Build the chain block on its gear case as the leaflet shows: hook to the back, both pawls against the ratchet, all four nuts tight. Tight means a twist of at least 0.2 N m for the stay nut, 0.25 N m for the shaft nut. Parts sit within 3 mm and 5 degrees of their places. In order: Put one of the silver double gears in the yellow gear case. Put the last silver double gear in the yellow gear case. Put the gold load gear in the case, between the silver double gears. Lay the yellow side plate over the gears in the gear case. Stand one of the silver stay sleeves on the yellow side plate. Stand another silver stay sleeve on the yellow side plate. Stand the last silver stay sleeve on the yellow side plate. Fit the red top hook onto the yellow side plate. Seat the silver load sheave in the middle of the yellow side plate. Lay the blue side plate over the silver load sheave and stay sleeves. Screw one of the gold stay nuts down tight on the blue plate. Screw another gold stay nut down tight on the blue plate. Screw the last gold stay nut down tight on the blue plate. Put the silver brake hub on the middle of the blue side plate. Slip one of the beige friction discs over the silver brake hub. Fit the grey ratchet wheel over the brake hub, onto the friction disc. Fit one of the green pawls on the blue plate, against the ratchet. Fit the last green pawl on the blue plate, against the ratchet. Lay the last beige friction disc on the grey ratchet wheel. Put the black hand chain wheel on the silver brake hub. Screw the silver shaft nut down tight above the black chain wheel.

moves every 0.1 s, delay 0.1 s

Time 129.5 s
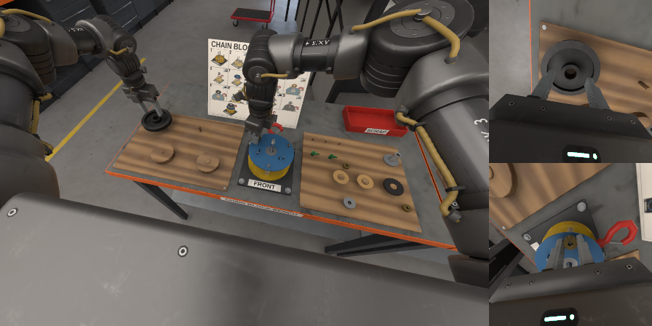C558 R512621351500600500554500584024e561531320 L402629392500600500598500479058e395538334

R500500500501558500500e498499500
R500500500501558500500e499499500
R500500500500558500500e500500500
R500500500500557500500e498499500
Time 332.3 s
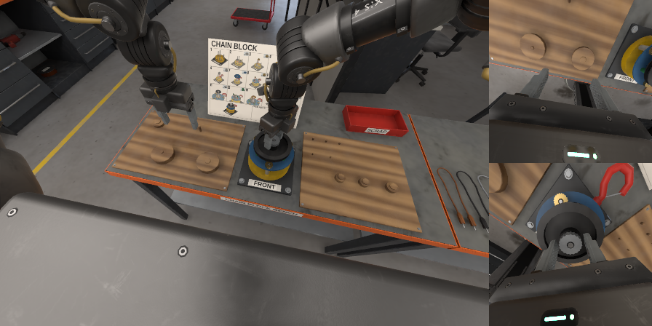C558 R524611340500600500554500584049e567504312 L453594342500600501598500479080e398504325

R500500499500441500500e502501501
R500499500500441500500
R500500500500441500500e503502501
R500500500500441500500
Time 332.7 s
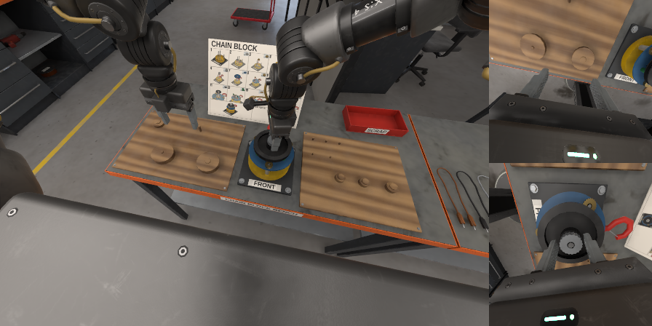C558 R524611340500600500475500597049e567504312 L453594342500600501598500479080e398504325

R500500500500441500500
R500499500500444500480
R500500499500462500500
R500500500500483500500
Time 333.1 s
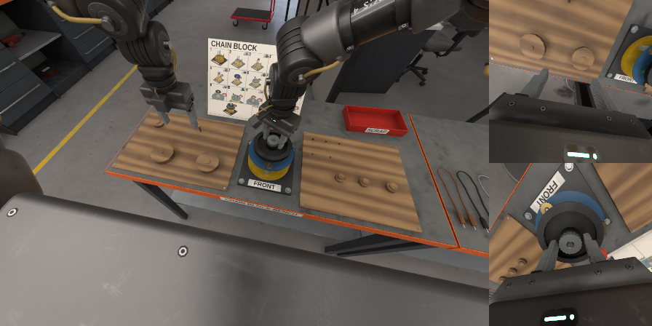C558 R524611340500600500419500558046e566502311 L453594342500600501598500479080e398504325

hold
hold
R500500500500500500500
hold
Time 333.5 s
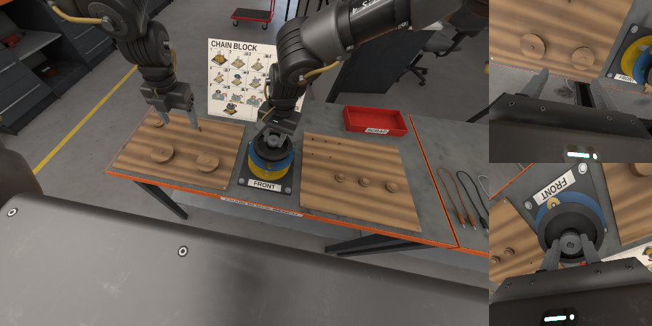C558 R524611340500600500411500545039e565501311 L453594342500600501598500479080e398504325

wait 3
R500500500500521500500
R500500500500543500500
R500500500500555500500
R500500500500556500500
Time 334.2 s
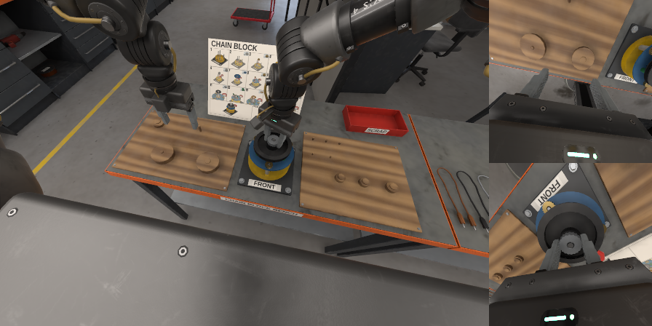C558 R524611340500600500426500567039e567503311 L453594342500600501598500479080e398504325

R500500500500556500500
R500500500500556501500
R500500500500556501500e509510504
R501500500500556500500
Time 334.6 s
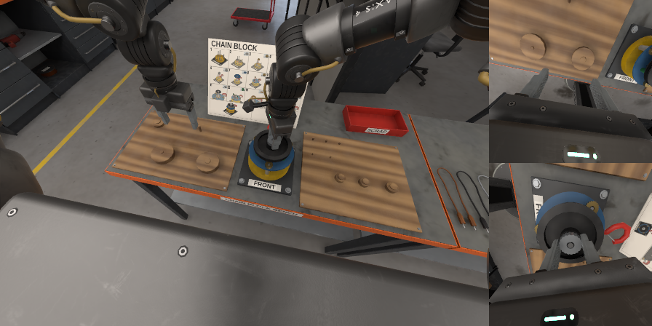C558 R524611340500600500504500600039e572509314 L453594342500600501598500479080e398504325

R501500500500556500500
R501500499500556500500
R500500499500556500500
R500499499500556500500
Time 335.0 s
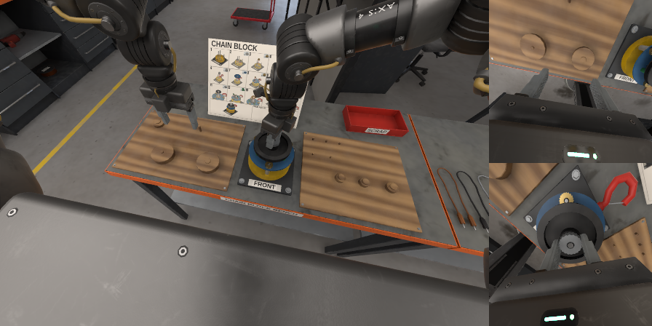C558 R524611340500600500572500569039e575514315 L453594342500600501598500479080e398504325

R500499499500556500500e504509503
R500499499500556500500
R500499499500556500500
R500499499500556500500
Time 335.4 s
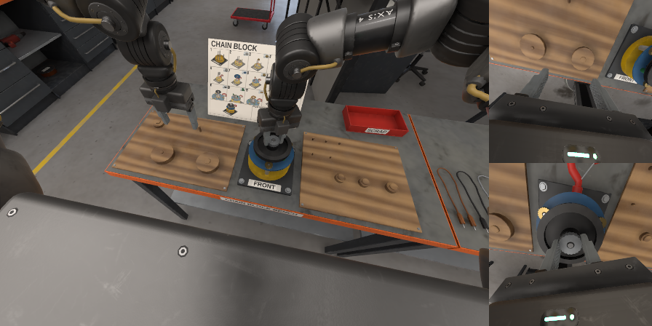C558 R524611340500600500600500509039e576517316 L453594342500600501598500479080e398504325

R500499499500556500500
R500499499500556500500e500501500
R500499499500557500500e500498499
R500499499500557500500e499500500
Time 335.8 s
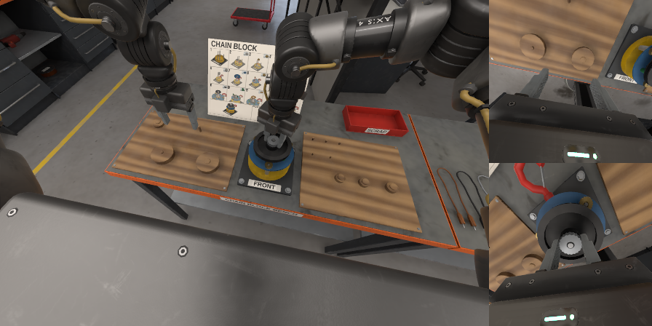C558 R524611340500600500578500437039e577520317 L453594342500600500598500479080e398504325

R499499499500557500500e500499500
R499499499500558501500e501500500
R500499500500557501500e500496499
R501499500500554500500
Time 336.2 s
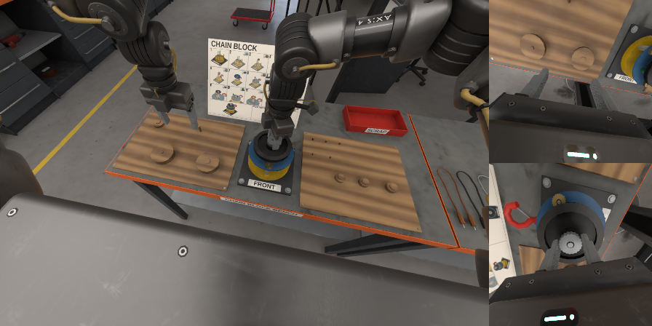C558 R524611340500600500503500400039e577520317 L453594342500600501598500479080e398504325

R501499500499536500500
hold
R500500500500504500500
hold
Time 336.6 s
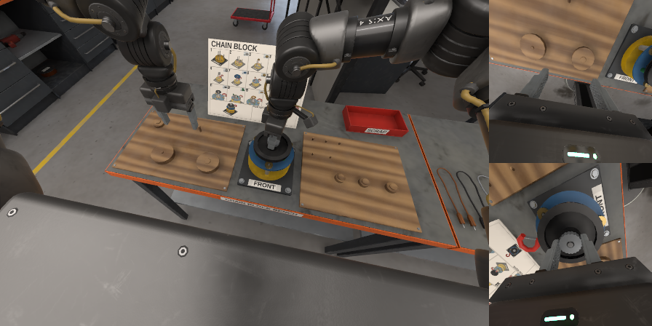C558 R524611340500600500464500407039e577521318 L453594342500600501598500479080e398504325

hold
R500500500500501500511
hold
hold
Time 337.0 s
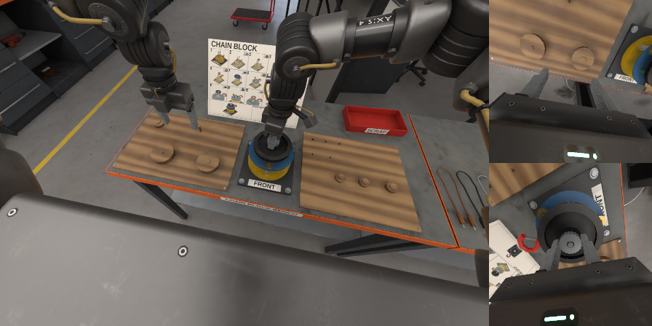C558 R524611340500600500463500407039e577521318 L453594342500600501598500479080e398504325

hold
R502494499
R504484498e503485495
R512473494e512476490
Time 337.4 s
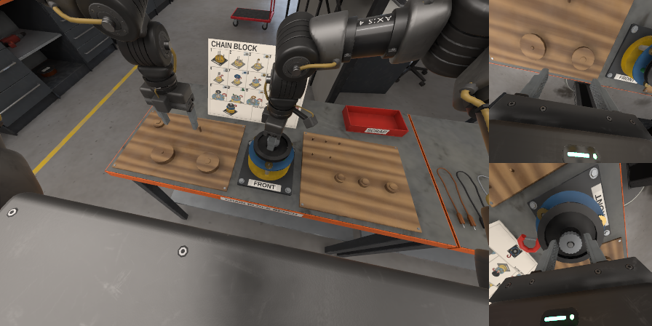C558 R525610340500600500462500407050e578519317 L453594342500600501598500479080e398504325

R525468488e522465483
R538469483500500500515e535467479
R548474480e545475477
R552482478500500500525e550485476
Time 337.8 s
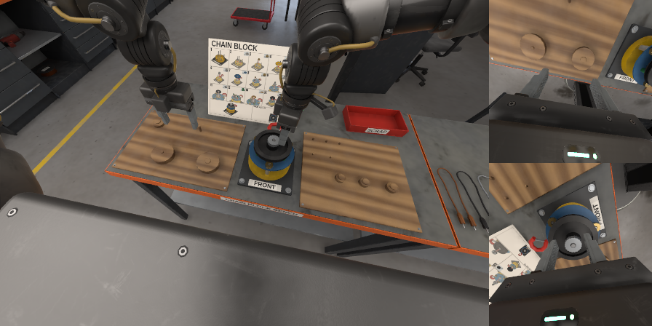C558 R533599336500600500462500407053e586508312 L453594342500600501598500479080e398504325

R554488478e551490474
R554492477499500500500e551494472
R554495477e550498470
R555498477e549501468
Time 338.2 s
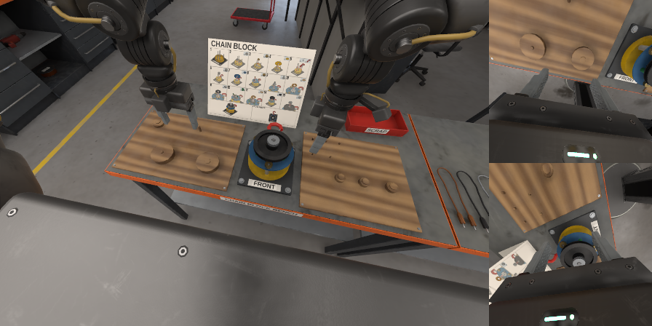C558 R554593328499600501462500407078e607504302 L453594342500600500598500479080e398504325

R556500476e547503465
R554501477
R551502478
R543502482e529499467
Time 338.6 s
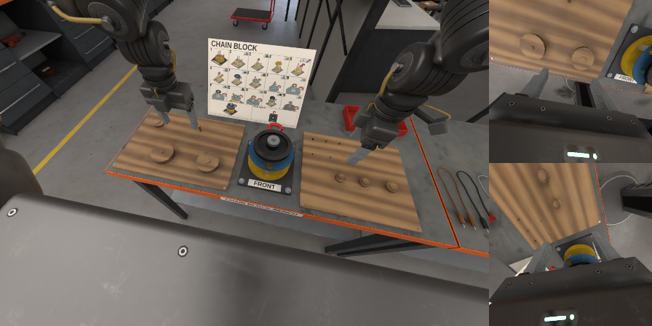C558 R576593319499600500462500407078e626505288 L453594342500600501598500479080e398504325

R531502486e517494474
R518501492
hold
hold
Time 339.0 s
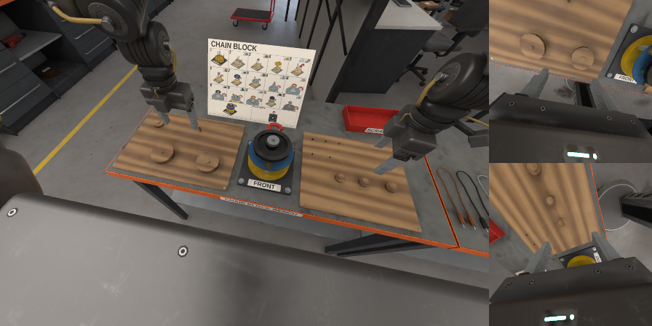C558 R590594313499600500462500407078e636505277 L453594342500600501598500479080e398504325

hold
hold
hold
hold
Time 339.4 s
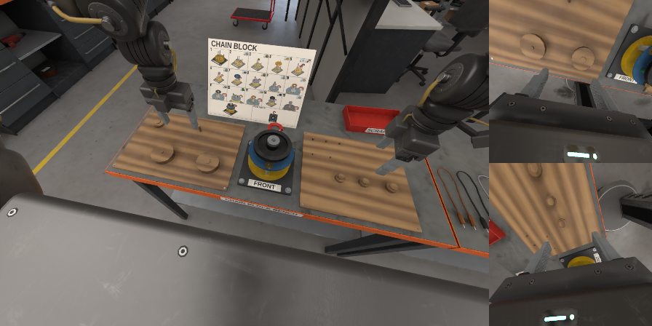C558 R590594313500600500462500407078e636505277 L453594342500600501598500479080e398504325

hold
hold
hold
hold
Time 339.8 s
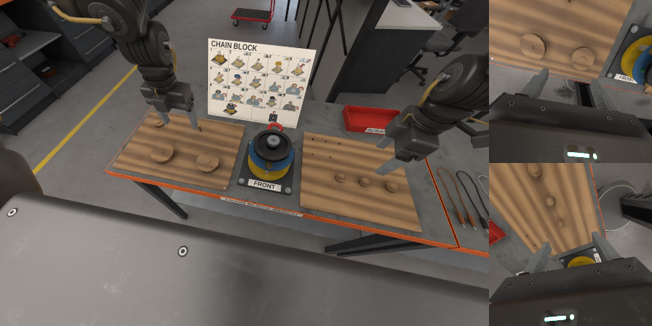C558 R590594313500600500462500407078e636505277 L453594342500600501598500479080e398504325

hold
hold
hold
hold
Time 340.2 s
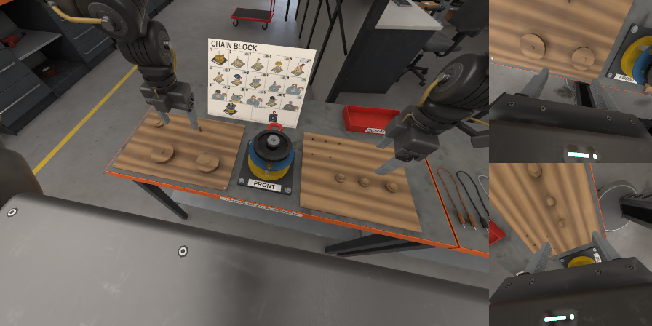C558 R590594313500600500462500407078e636505277 L453594342500600501598500479080e398504325

done
